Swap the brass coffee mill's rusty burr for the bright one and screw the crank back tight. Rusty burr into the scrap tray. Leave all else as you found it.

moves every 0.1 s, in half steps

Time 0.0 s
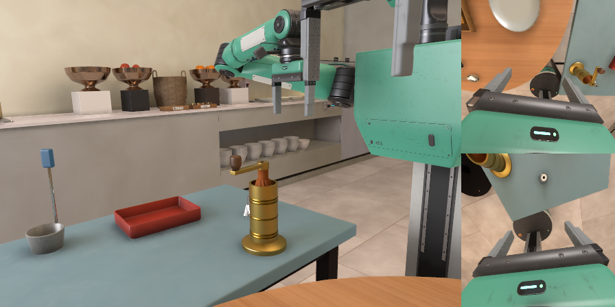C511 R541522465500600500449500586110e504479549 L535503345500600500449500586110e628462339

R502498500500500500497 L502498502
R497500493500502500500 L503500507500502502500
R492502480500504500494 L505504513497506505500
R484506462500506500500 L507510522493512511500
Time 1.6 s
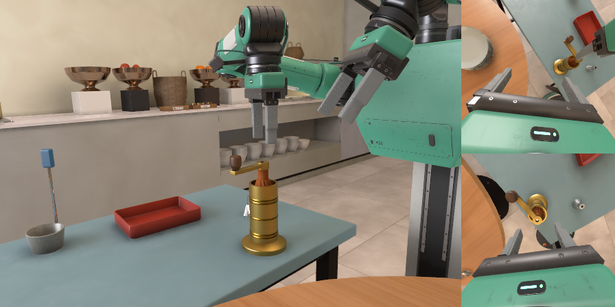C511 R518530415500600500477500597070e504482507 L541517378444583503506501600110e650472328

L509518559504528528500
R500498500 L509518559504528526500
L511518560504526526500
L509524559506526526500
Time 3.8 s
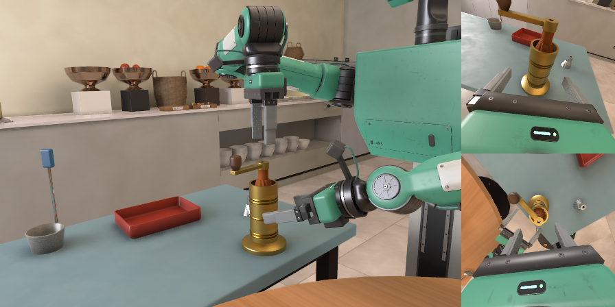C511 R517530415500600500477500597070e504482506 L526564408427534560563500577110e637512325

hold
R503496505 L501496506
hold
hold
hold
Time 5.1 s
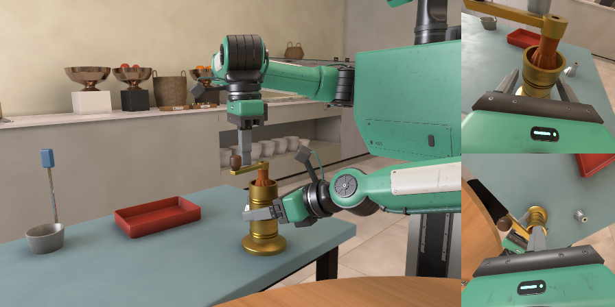C511 R508543416500600500477500597000e502490509 L514569419427534559563500578081e624524331

R504514501 Le484506509
L499500504
R502498502
L502498502
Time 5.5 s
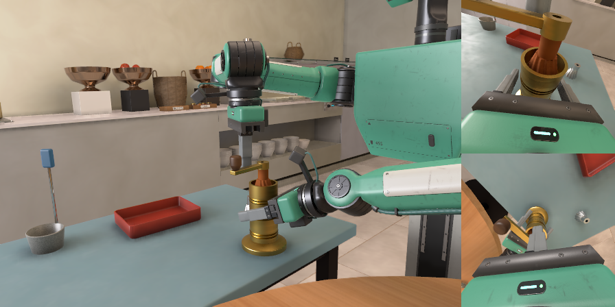C511 R508545416500600500477500597000e502491509 L512569420427534559563500578081e623525332

L502498502500500500460
L502498502500500500460
L502498502500500500460
L503498503500502500460
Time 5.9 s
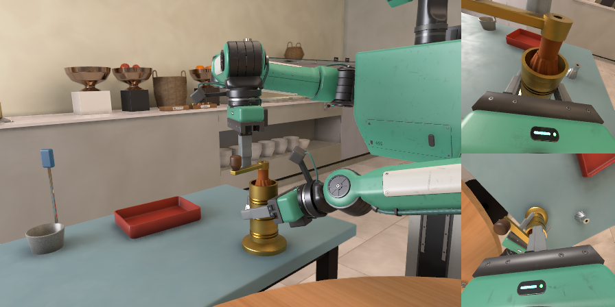C511 R508545416500600500477500597000e502491509 L512569420427534559563500578059e623525332

L502498502500502500490
L502498502500500500490
R502498500 L502500502500500500490
R501498494 L502502502
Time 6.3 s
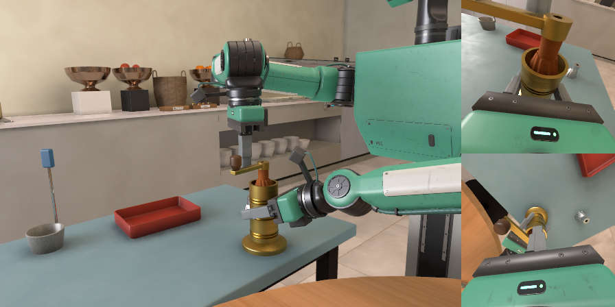C511 R508545416500600500477500597000e502491509 L512569420427534559563500578059e623524332

R501498486 L502506502
R504500482 L502510502
R505500485 L502514502
R502500490
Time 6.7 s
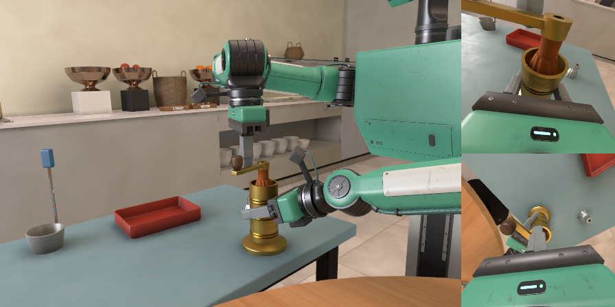C511 R509545413500600500477500597000e502491506 L512569420427534559563500578059e622524332

hold
hold
hold
hold
hold
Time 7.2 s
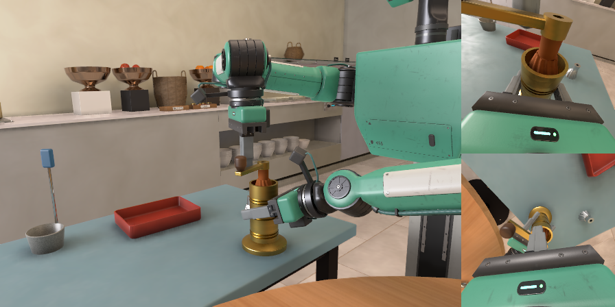C511 R509545412500600500477500597000e503491505 L512569420427534559563500578059e623525332

R505498489
R514498474
R533498464e512492464
R552498469
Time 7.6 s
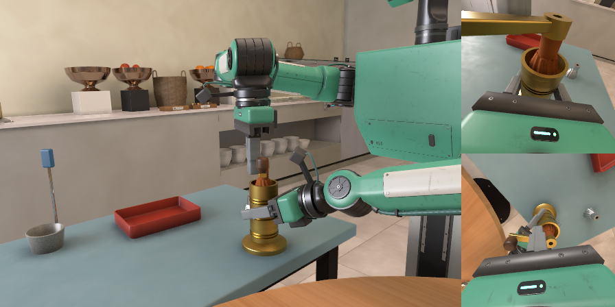C511 R513545407500600500477500597000e504490500 L512569420427534559563500578059e623525332

R573498496
R579498530
R554498568
R515496587
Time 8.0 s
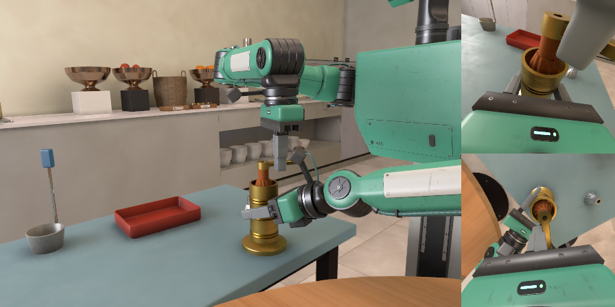C511 R526545415499600500477500597000e503489503 L512569420427533559563500578059e623525332

R467498581500502498500
R432498556
R414500509
R420500465
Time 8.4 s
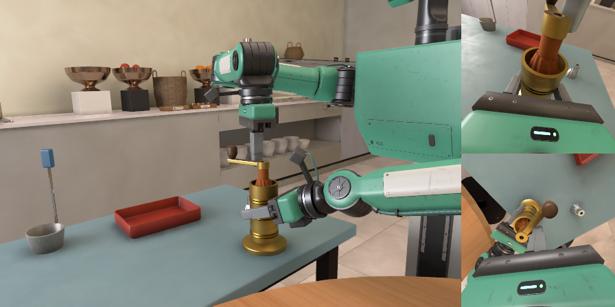C511 R513545422500600500478500598000e501490515 L512569420427534559563500578059e623525332

R455502428
R497500415e519496414
R545500428
R577498458
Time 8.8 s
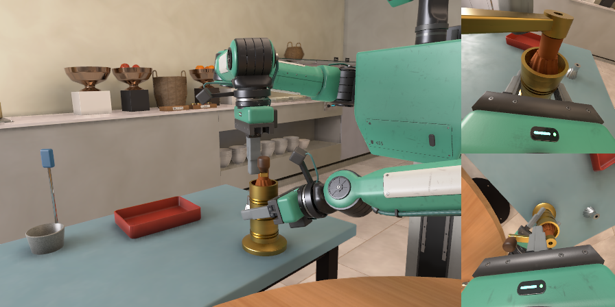C511 R514545407500600501478499598000e504490501 L512569420427533559563500578059e623525332

R587498505
R575498548
R533498579
R490498588
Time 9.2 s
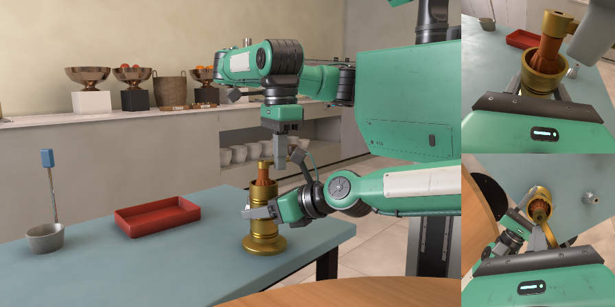C511 R525545417500600500478500598000e503489505 L512569420427533560563500578059e623525332

R447498570
R419498533
R416500483
R433500444e509500451
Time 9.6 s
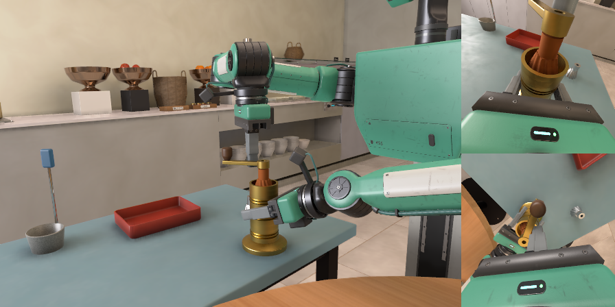C511 R511545420501600500478500598000e501491514 L512569420427534559563500578059e623525332

R479500419
R525500417500502502500
R565498441
R584498480
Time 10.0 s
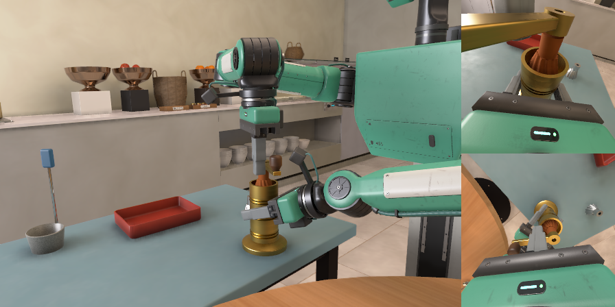C511 R517545406500600500479500598000e504490499 L512569420427534559563500578059e623526332

R581498533
R558498570
R509498586
R465498582
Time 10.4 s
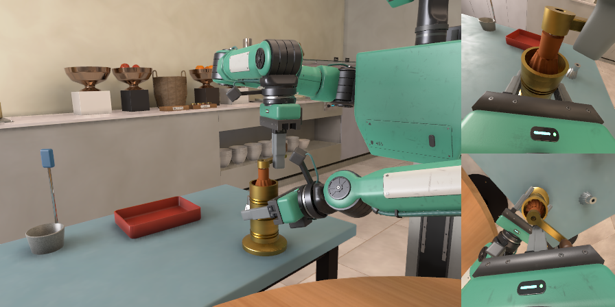C511 R524545419499600499479500598000e502489507 L512569420427534559563500578059e623525332

R429500552
R414500509e496504518
R425502458
R455500426
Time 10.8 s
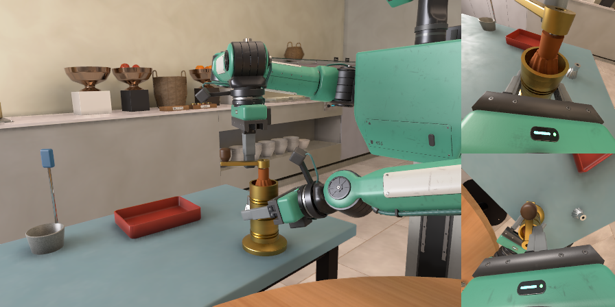C511 R509545418500600500479500598000e501490513 L512569420427534559563500578059e623525332

R505500415
R545498426
R578500464
R588498508 L502512502
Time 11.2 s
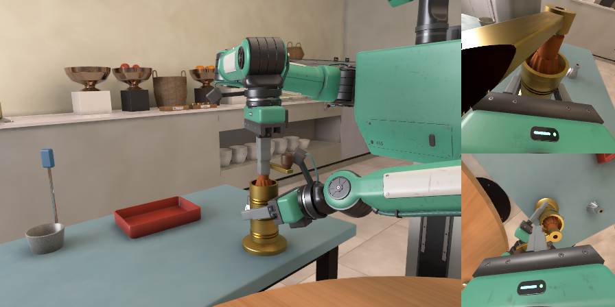C511 R519545407500600500479500598000e504490499 L512569420427534559563500578059e623525332

R570498555
R535498582500502500500
R485498585500502498500e482496580
R445498570
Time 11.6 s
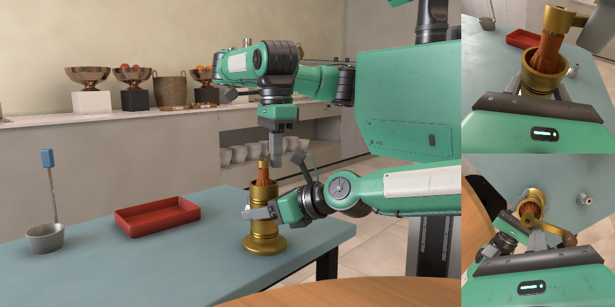C511 R523545422500600500479500598000e502489510 L512569420427534560563500577059e623525332

R418500527
R416502481
R442502438
R482498416
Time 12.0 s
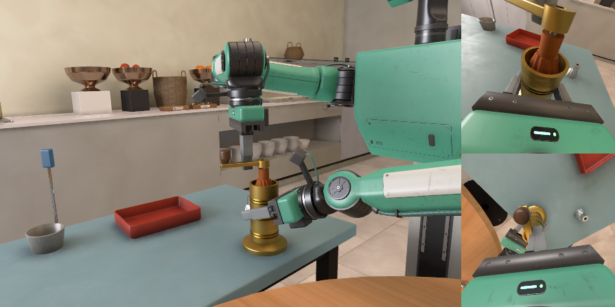C511 R509545416501600500479500598000e501490510 L512569420427534559563500578059e623525332

R530498421
R566500445
R584498490
R580498535e496490516
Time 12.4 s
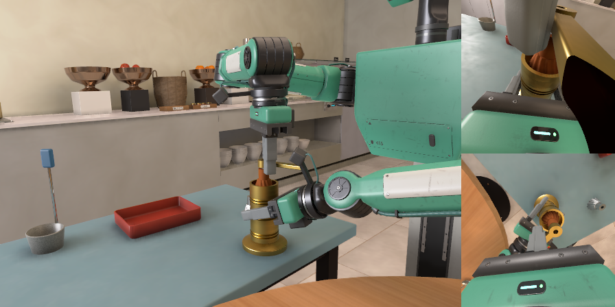C511 R522545408500600501480499598000e505490498 L512569420427533560563500577059e623525332

R547498572e486492554
R509498588e480498578
R460500575e483506576
R428498545500502500500e489506557
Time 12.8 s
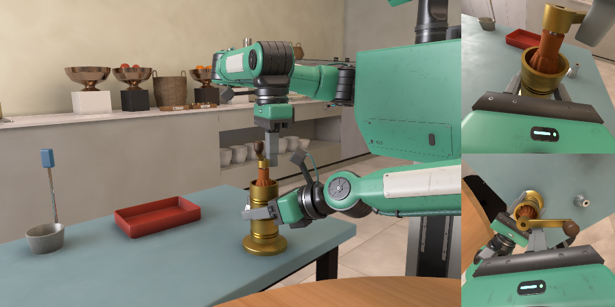C511 R521545423500600500480500598000e501489512 L512569420427534560563500577059e623525332

R424500507
R439500480
R462500467
R480496471500500500500
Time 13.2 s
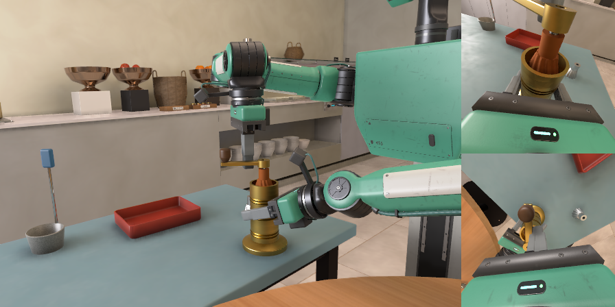C511 R509545419500600500480500598000e501490512 L512569420427534560563500577059e623525332

R492486488
R502472502
R509460504
R515458497
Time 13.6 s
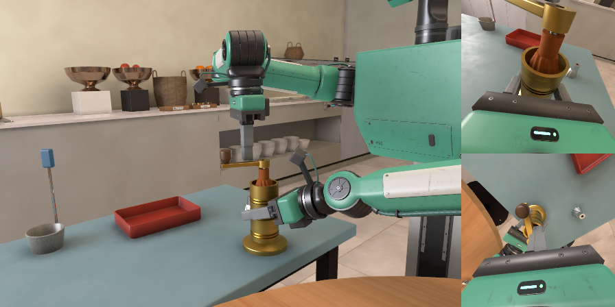C511 R510539418500600500480500598000e502488511 L512569420427534560563500577059e623525332

R527466490
R536476488500500500540
R536488488500500500540
R525496491500500500540
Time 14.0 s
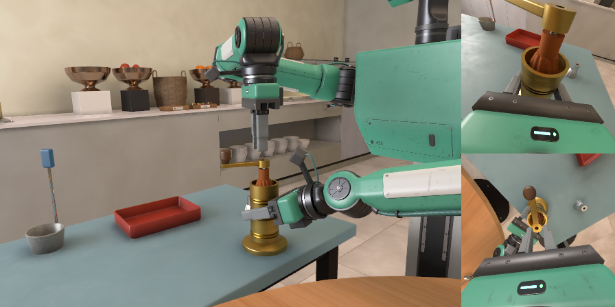C511 R517535415500600500480500598032e503485507 L512569420427534560563500577059e623525332

R511500496500500500524
R504500501
hold
hold
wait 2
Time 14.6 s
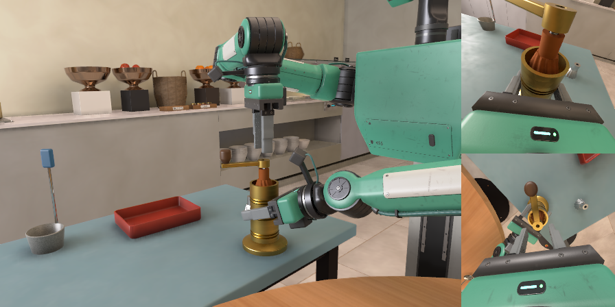C511 R517535415500600500480500598045e503485507 L512570420427534560563500577059e623525332

R502514502500504500497
R502530500500506500495
R502538500500508500500
R502532500500506500500
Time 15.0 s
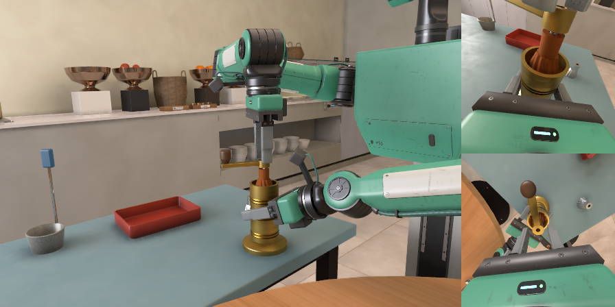C511 R518541415500600500485500599040e503487506 L512570420427534560563500577059e623525332

R502520502498504500500
hold
hold
hold
R500498502500500500460
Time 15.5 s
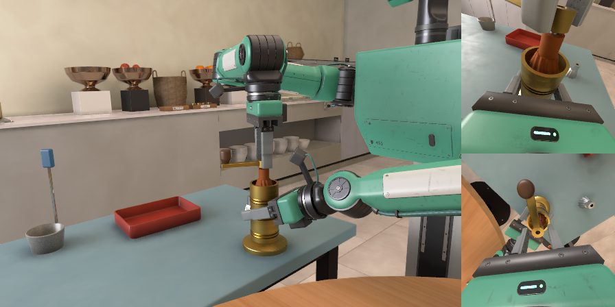C511 R518543415500600500486500599040e502489507 L512570420427534560563500577059e623525332

hold
hold
hold
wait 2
R500498500500494500500
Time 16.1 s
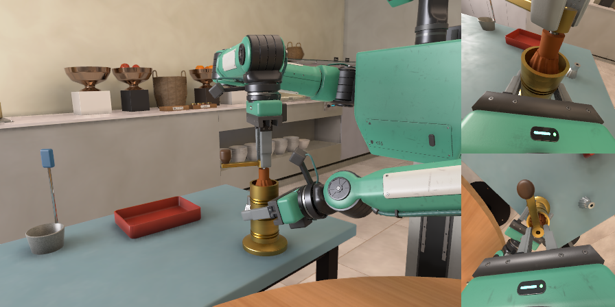C511 R518543415500600500486500599024e502489507 L512570420427534560563500577059e623525332

R500496500500484500500e503492497
R500494502500474500500
R500492502500466500500
R500492502500468500500
